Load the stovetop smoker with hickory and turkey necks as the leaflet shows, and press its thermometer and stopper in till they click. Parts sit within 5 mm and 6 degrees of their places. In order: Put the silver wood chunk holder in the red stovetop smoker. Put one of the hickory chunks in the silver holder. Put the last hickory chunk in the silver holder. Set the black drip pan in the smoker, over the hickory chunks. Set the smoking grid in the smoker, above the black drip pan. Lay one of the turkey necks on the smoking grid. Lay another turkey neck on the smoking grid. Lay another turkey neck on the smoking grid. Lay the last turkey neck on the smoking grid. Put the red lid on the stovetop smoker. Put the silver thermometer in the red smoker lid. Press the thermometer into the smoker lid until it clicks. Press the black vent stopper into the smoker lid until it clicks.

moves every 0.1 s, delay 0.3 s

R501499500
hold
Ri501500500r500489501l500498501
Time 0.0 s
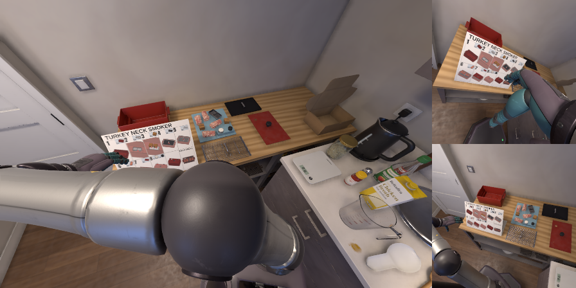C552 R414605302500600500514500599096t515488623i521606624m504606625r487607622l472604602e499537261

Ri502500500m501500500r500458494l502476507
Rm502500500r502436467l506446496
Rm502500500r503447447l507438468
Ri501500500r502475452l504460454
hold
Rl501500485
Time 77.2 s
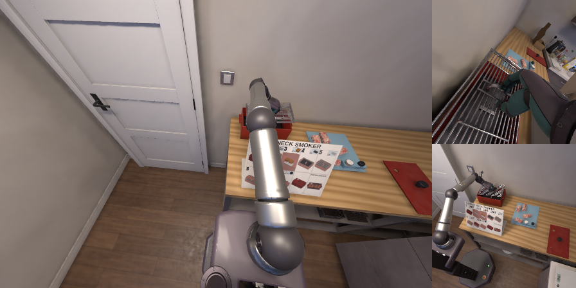C553 R585652433509599513599493489023t514527624i524565625m506565625r490543556l478542551e538585340

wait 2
R501498498
R502498498
hold
R502498498
R502498498
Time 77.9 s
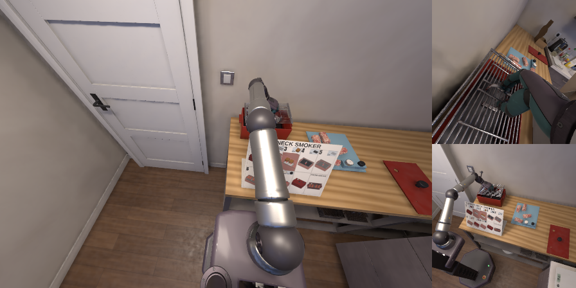C553 R584652434507599513599495489023t514527624i524565625m506565625r490543556l478542551e538586341

hold
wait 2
R501500497502501500500
R502501497504501500500
R502504497
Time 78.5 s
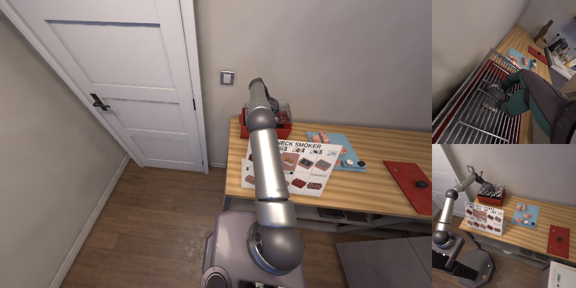C553 R584652434507599513599495489023t514527624i524565625m506565625r490543556l478542551e538585341

R501505498
R500508498
R499510499
R495510499
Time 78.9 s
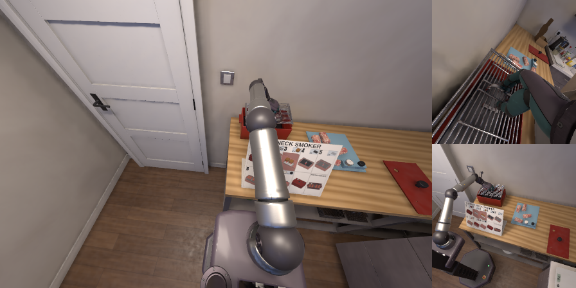C553 R585653433507598516599495488023t514527624i524565625m506565625r490543556l478542551e537584340

R492508499t505534486
R492508498501500503500
R496508495501501505500
R500506489
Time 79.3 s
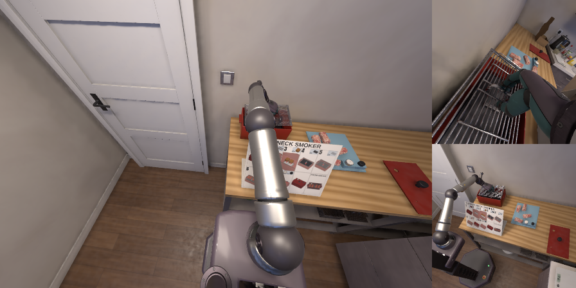C553 R584656434507598517599495488023t514527624i524565625m506565625r490543556l478542551e537585340

R502504483e502484495
R501501483499500502500
R500501486498500501500
R501505493494499501500
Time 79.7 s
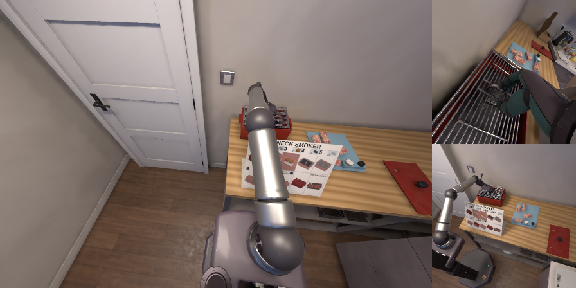C553 R582659432503598517599499487023t514527624i524565625m506565625r490543556l478542551e536585340

R502509499491500501500
R503512501490500501500
R503512502492500501500
R502509501495500501500
